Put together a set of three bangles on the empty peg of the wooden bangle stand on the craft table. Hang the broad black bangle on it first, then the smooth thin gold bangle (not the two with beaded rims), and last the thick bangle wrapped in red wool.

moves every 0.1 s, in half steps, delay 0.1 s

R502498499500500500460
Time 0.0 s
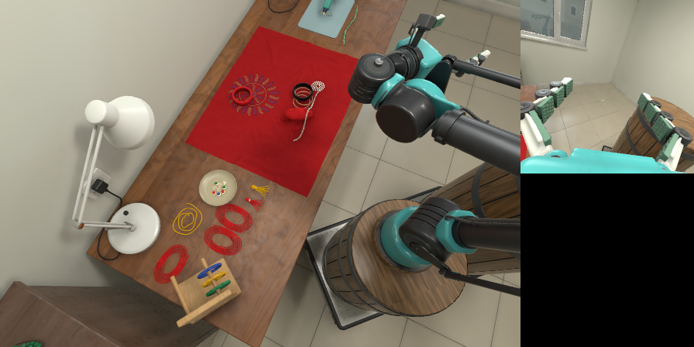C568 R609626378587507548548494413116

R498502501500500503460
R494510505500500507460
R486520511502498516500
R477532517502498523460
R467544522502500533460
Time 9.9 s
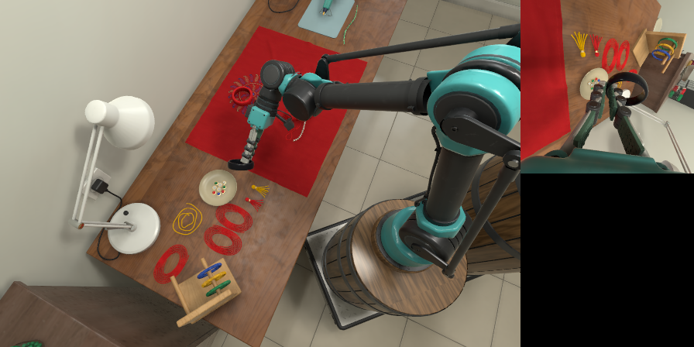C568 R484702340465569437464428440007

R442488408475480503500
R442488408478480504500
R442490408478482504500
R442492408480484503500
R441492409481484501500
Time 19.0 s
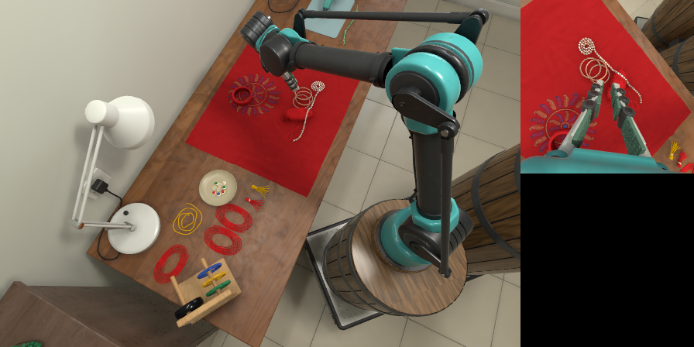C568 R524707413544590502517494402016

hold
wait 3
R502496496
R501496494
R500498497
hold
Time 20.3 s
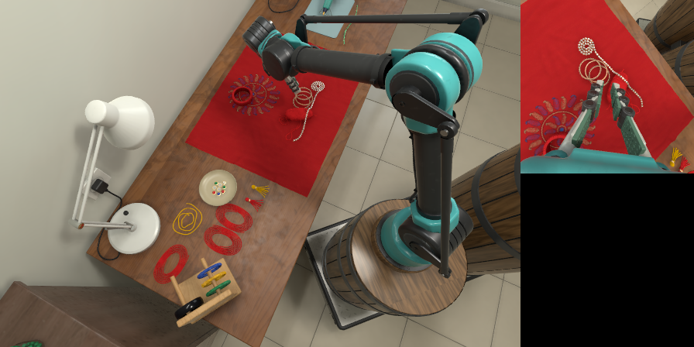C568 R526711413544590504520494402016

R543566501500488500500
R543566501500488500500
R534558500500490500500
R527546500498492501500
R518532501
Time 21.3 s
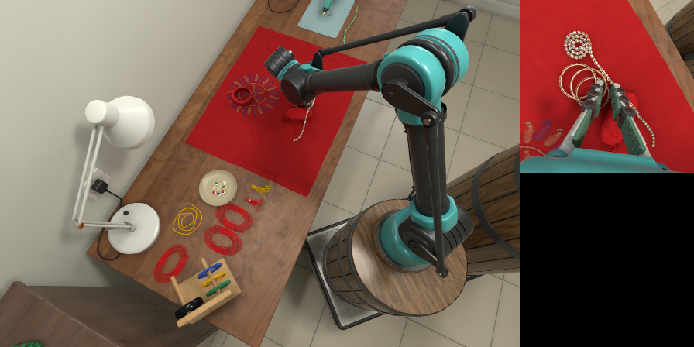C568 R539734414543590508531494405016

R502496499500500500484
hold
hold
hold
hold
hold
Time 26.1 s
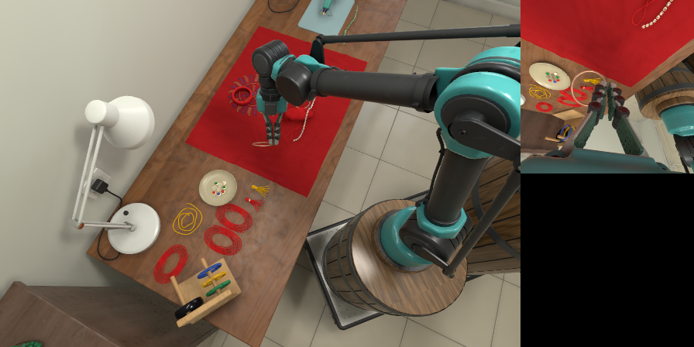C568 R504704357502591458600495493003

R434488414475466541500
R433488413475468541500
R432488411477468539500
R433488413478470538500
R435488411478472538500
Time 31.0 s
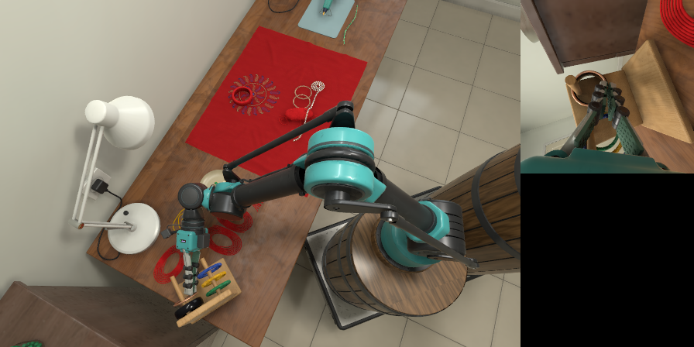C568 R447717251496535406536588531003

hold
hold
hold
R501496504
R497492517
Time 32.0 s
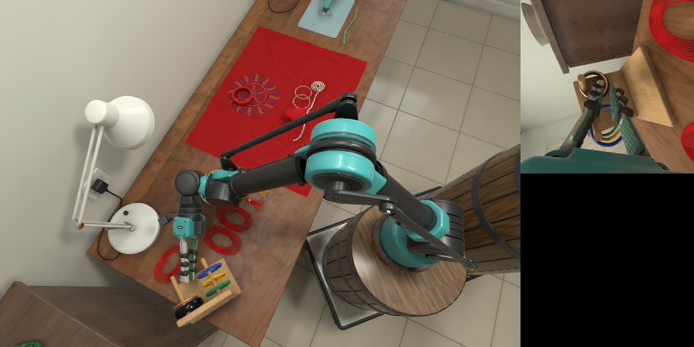C568 R445712261495535406537588531013

R513464575506504501500
R520472585508506501500
R527486597514510499500
R531494603516514498500
R533496602519516499500
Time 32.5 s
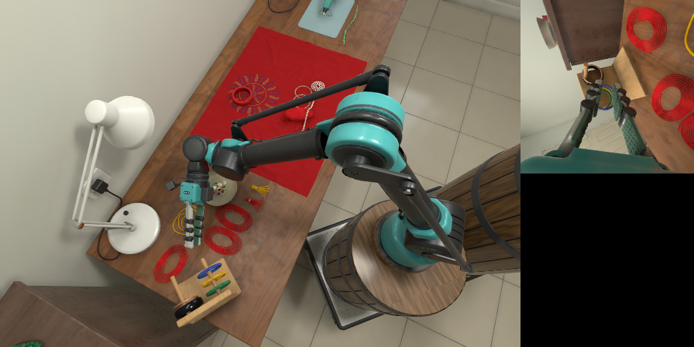C568 R449706285489543410539585536025

R531496603523518498500
R533496605525520497500
R533498605529522496500
R533500605534524495500
R533502605538526494500
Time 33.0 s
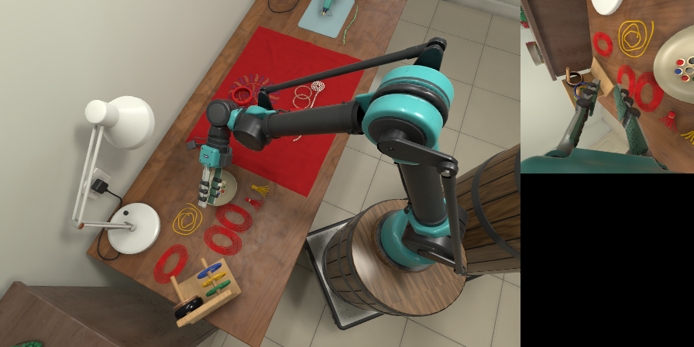C568 R458706314475562426549574546029

R533504605542530494500
R532504608546530496500
R532502608548530497500
R532502608550528498500
R532504608552526499500
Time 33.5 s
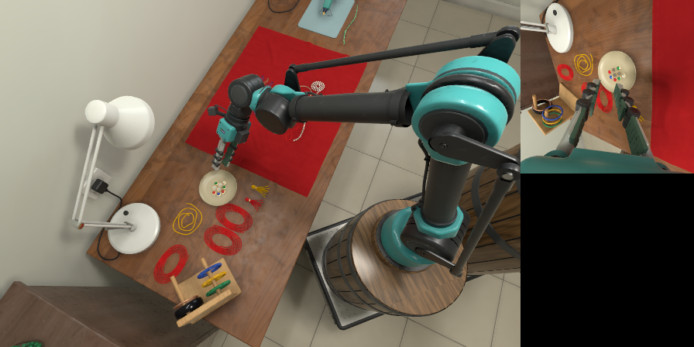C568 R466708344463586464566552555029

R533502610553524501500
R533500610553524501500
R532500608553520501500
R532500608553518501500
R533500605553514501500
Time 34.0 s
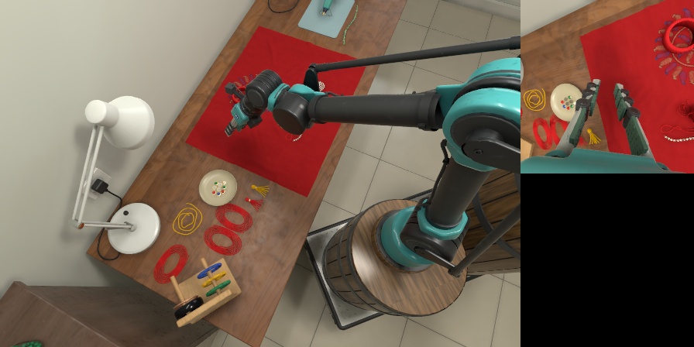C568 R475709375460591514577525558029

R532500601551512502500
R527498587544508502500
R520496567536506501500
R514498547526504501500
R507498527516502501500
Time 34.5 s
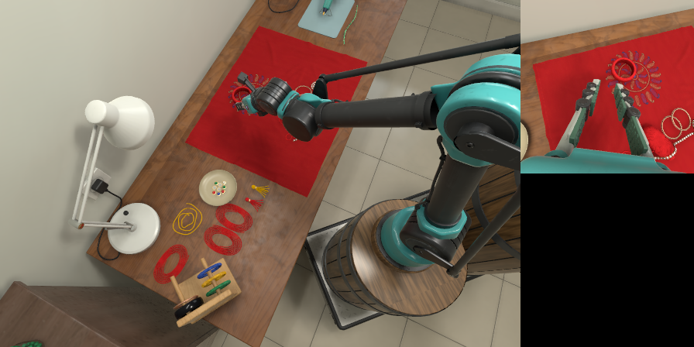C568 R482710398462577550582503557029

R504498512
R502496503504500499500
hold
hold
hold
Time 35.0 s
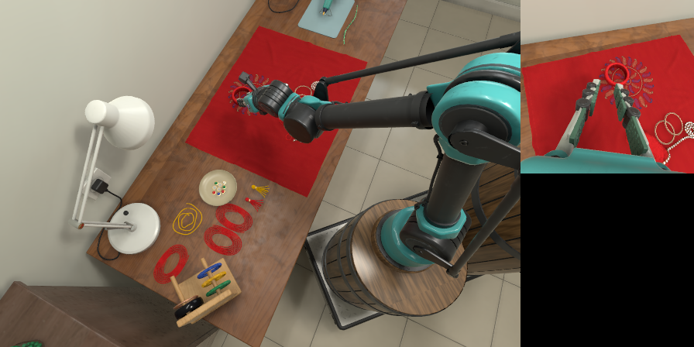C568 R483710401462575555582500557029

hold
R496508505
R489520516500502500500
R480534527
R474544536500504500500
R472552543500504500500
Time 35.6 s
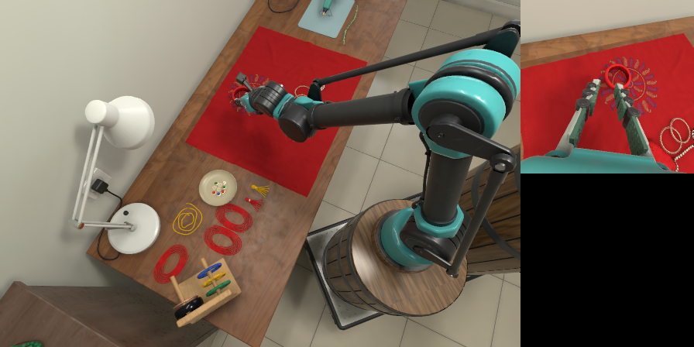C568 R479716406463575555583500556029

R470554544500504500500
R474548539
R478542531499502498500
R487532522
R492522516
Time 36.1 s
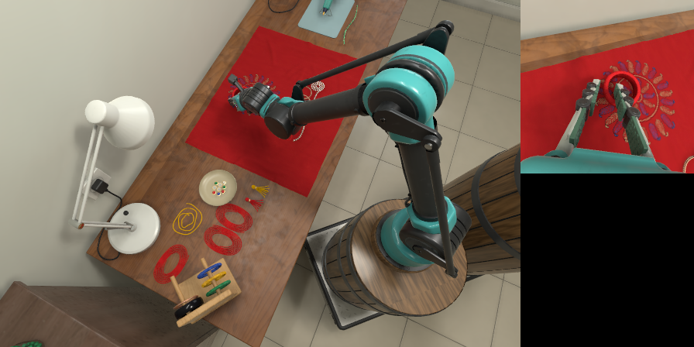C568 R472730416465575556584500554029

R494516509
R495510506
R498504504
hold
hold
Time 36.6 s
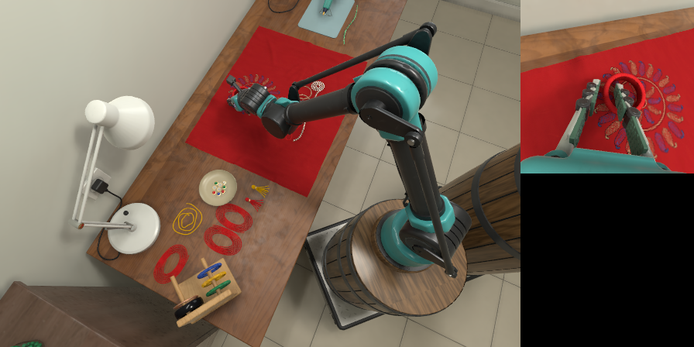C568 R470735419465575556584500554029

R502496499500500500480
hold
hold
hold
hold
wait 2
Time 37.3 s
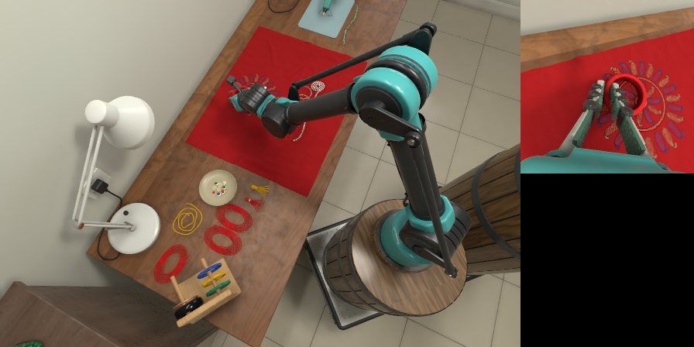C568 R470735419465575556584500554012

hold
hold
hold
R502494499
R502482499
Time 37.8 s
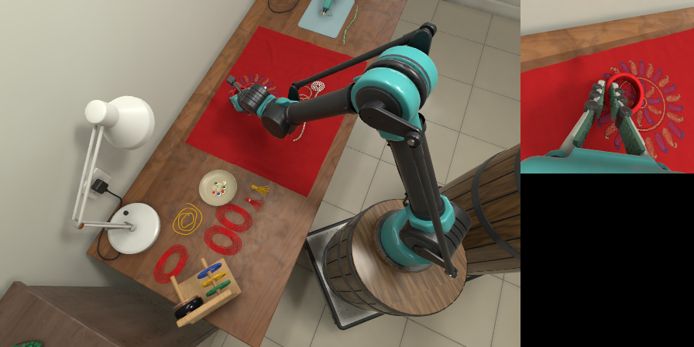C568 R470734419465575556584500554010

R502468496
R502448489
R500434483
R500432483
R501440484
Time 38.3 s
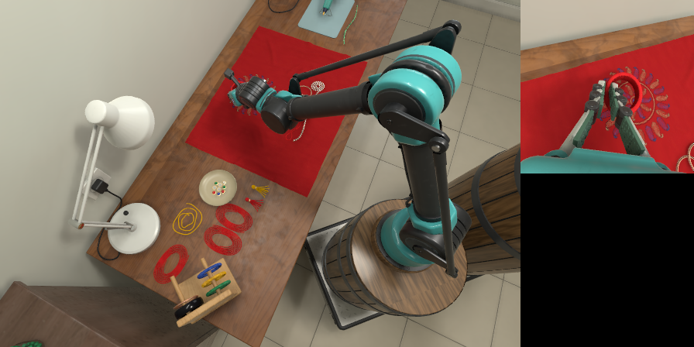C568 R470723416465576555584500554009

R501458487
R500474493
R500486497501500502500
hold
hold
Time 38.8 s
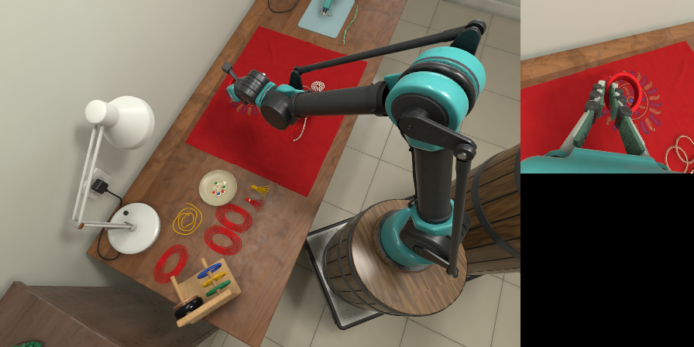C568 R470715414465575556584500554009

hold
R500492483496500501500
R499486461490502500500
R497478435482502499500
R496472416473502500500
R495470402470502500500
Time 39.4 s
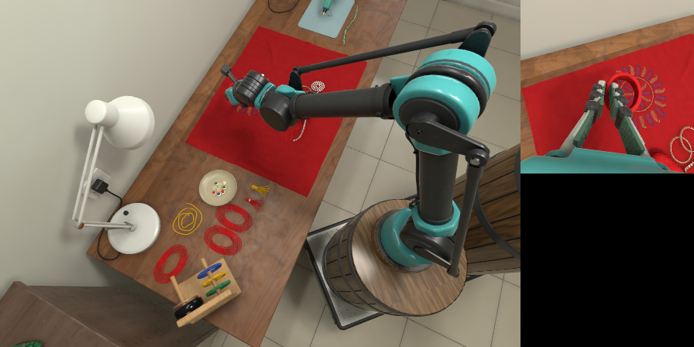C568 R469713406465579550585504553009

R493468396467502499500
R493466393466502498500
R492466392466502495500
R492466392466500495500
R492466392466500495500
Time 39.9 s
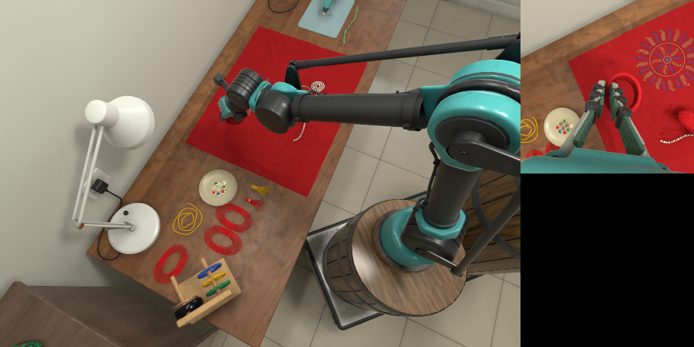C568 R467705378468591525587517547009

R492466392465500493500
R492466392467498492500
R491466393467496492500
R489468391467496489500
R489468391469496488500
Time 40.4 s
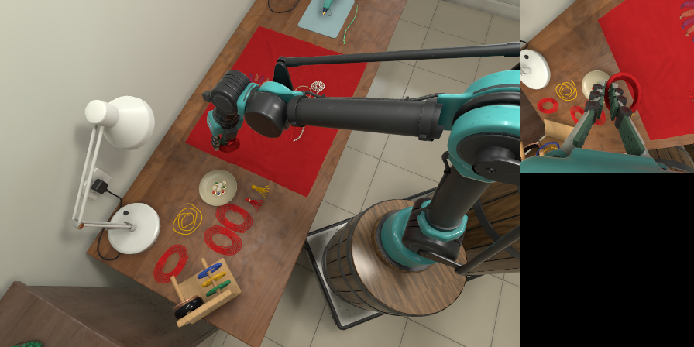C568 R465696349475597496588525541009

R488468392469496488500
R485470392471494487500
R479472391472494489500
R472476394474496489500
R467480398477496489500
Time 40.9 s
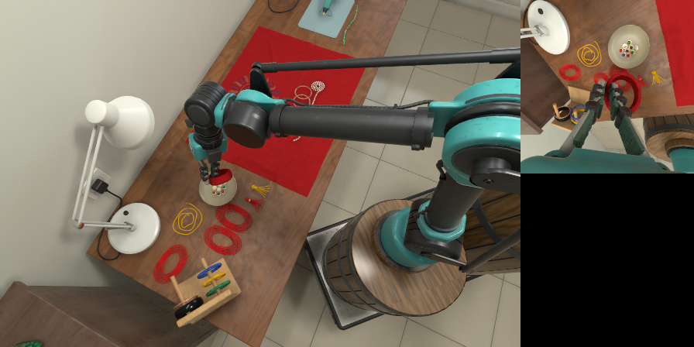C568 R460688319487594470589525538009

R466484410481494491500
R473488426485496493500
R480492450489498496500
R489494471493498498500
R496494488
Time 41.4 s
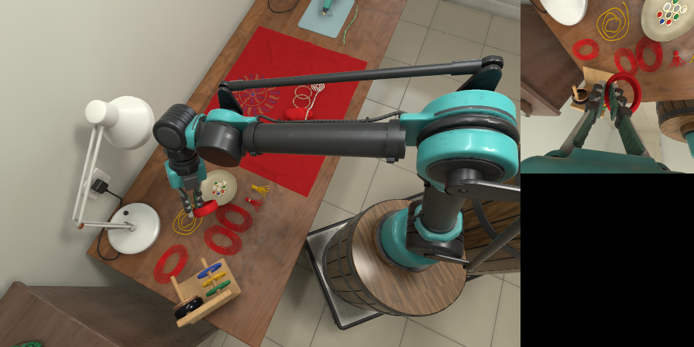C568 R452685298496590456590523538009

R499496496
hold
hold
hold
R494500485497500500500
R481502467496500498500
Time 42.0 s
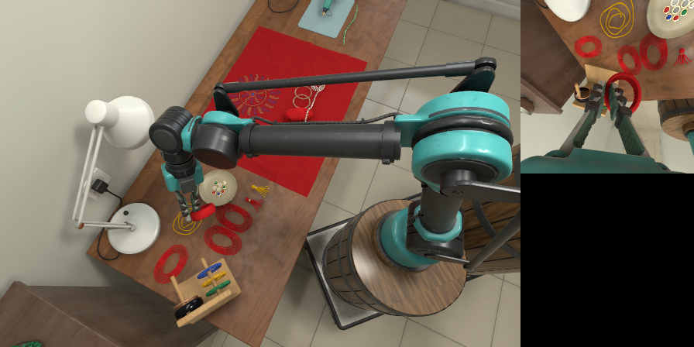C568 R451685296496589455589523538009

R464508444495498494500
R453512426492498493500
R446514416492498493500
R443514413492498493500
R444518414491498494500
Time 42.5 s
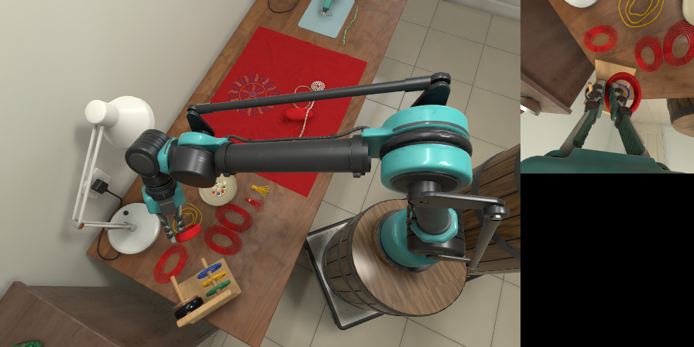C568 R440688280501587450590521538009

R449520421491498494500
R460528442
R474536465497500500500
R487532472497498500500
R497524472497496500500
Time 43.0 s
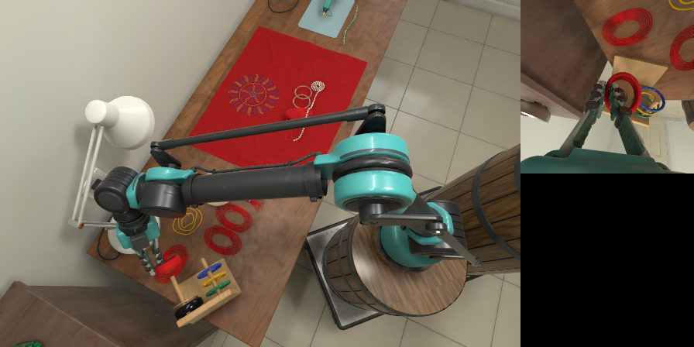C568 R428696263506584446590518539009

R510512466497492500500
R521502457496490498500
R526498454495488496500
R525498457493486498500
R522502459493488498500
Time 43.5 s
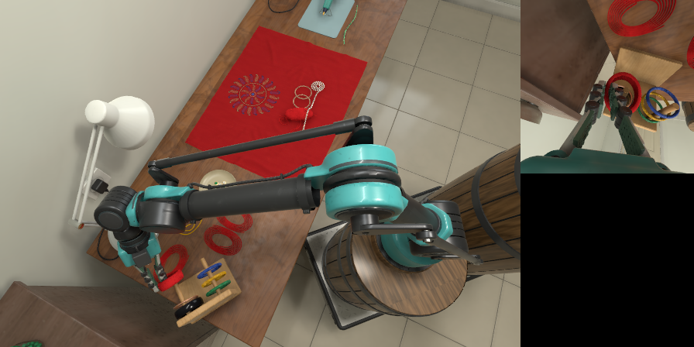C568 R430701252512582443587518545009

R520504463495490496500
R511510474
R503516488
R499518496
R498514497
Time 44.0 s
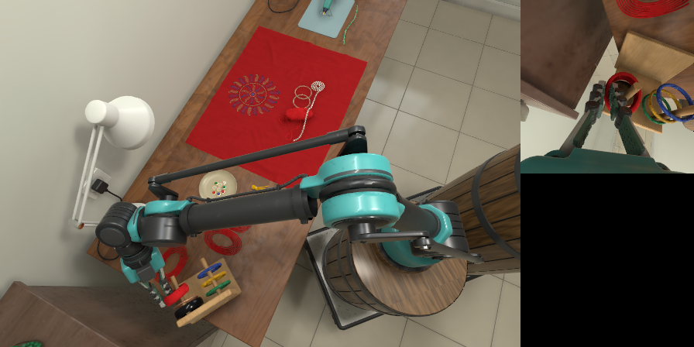C568 R434704244518579442584518551009

R500506497
hold
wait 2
R502496499500500500511
hold
hold
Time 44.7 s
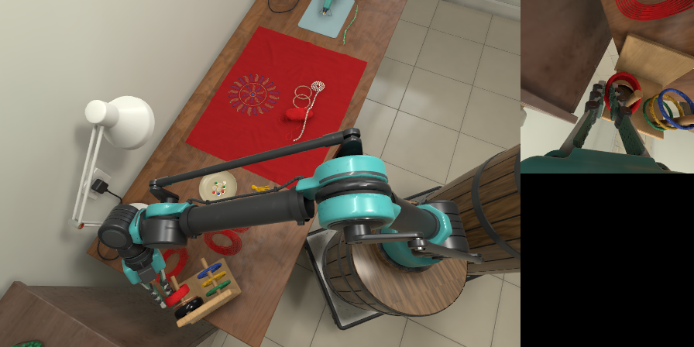C568 R433706244518579442584518551009

hold
hold
hold
R499494506
R495486514
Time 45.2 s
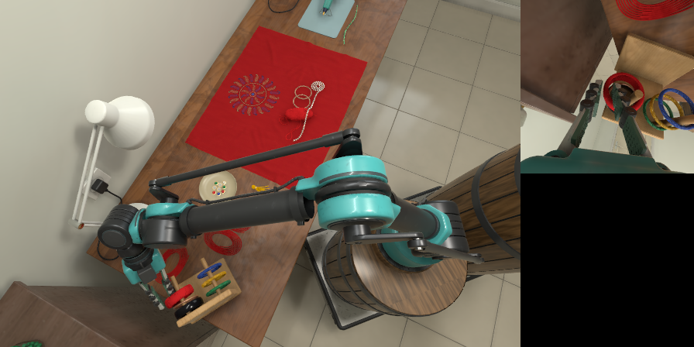C568 R433706244518579442584518551020

R491480522500498500500
R489478526
R489468528
R492450526
R498438524
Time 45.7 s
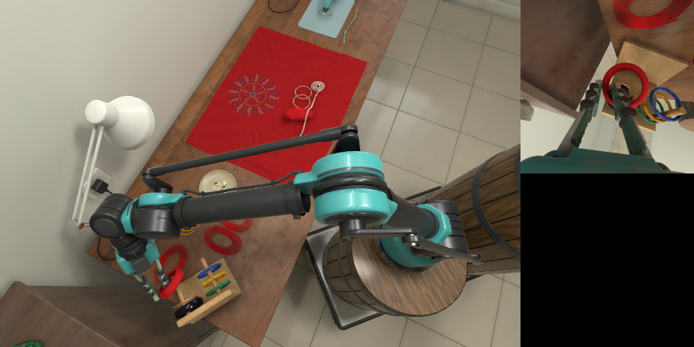C568 R430701250519579442584518551020

R505434524
R512428526500500500540
R520422530500500500540
R523422531500500500540
R520430527500500500540
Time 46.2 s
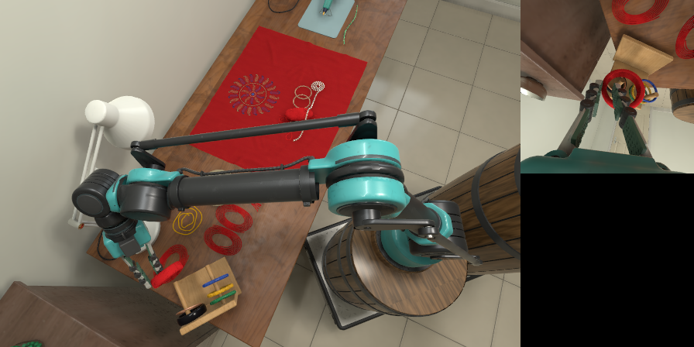C568 R432683258519579442584518552020

R515446521500500500540
R509464513500500500540
R506480505500500500540
R504492499500500500540
R503496498500500500540
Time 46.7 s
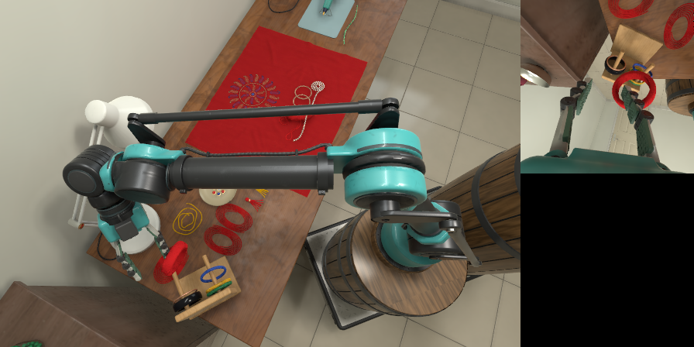C568 R435671263519579442584518552060

R502496499500500500540
R502496499500500500540
R502498499500500500529
hold
hold
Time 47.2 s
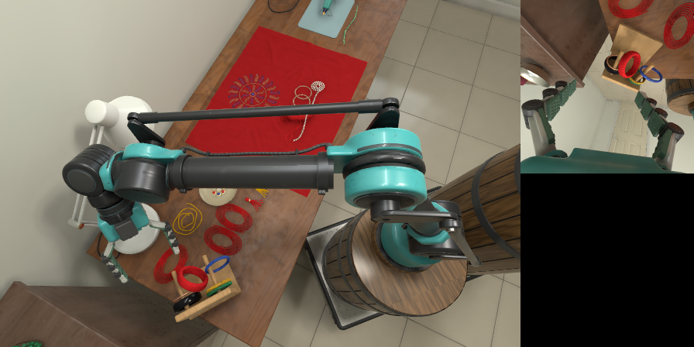C568 R435671263519579442584518551114

hold
R503496498
hold
hold
hold
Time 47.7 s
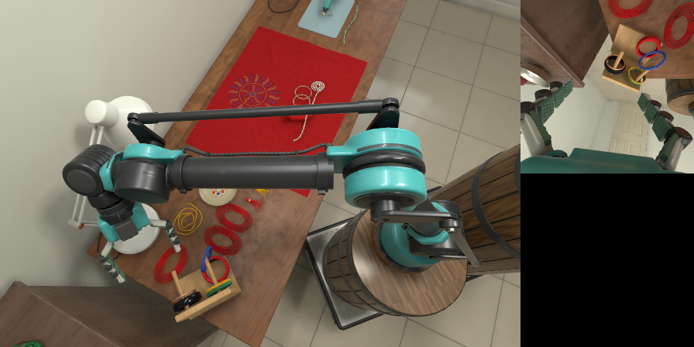C568 R435671263519579442584518551116

hold
hold
hold
hold
hold
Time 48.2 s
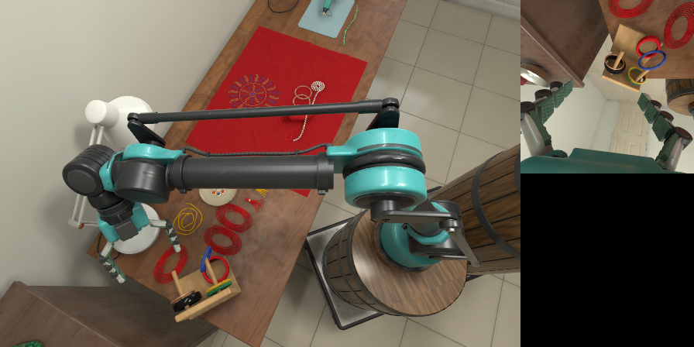C568 R435671263519579442584518551116

hold
hold
hold
hold
hold
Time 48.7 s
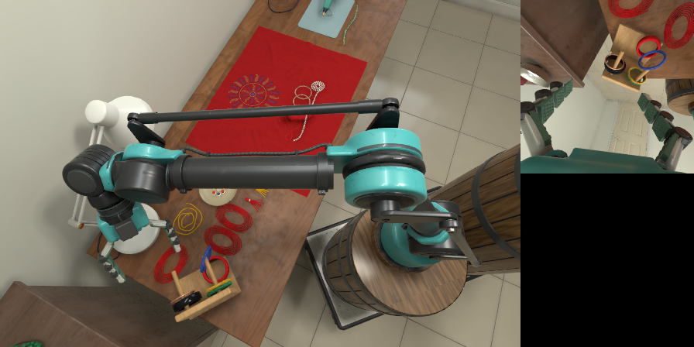C568 R435671263519579442584518551116

hold
hold
hold
hold
hold
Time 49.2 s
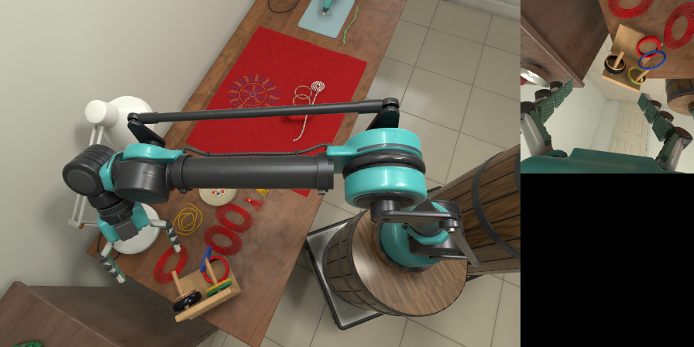C568 R435671263519579442584518551116

hold
hold
hold
hold
hold
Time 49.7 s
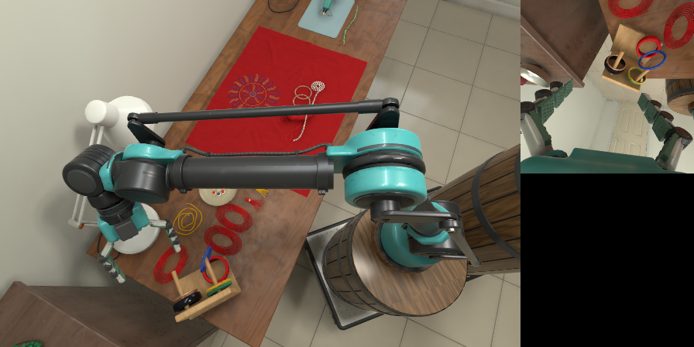C568 R435671263519579442584518551116

hold
hold
hold
hold
hold
